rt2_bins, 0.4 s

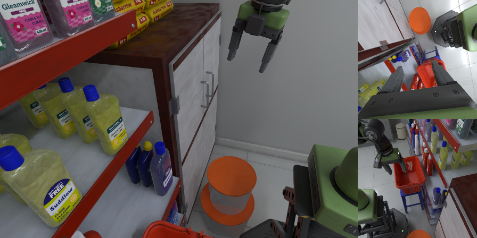R -29 -342 592, -5 -18 -98, 23 95 -19, 73. Camera 502 -309 816, -72 -32 -61, -35 93 -7

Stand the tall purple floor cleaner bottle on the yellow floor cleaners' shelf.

0 135 101 89 97 111 101 57
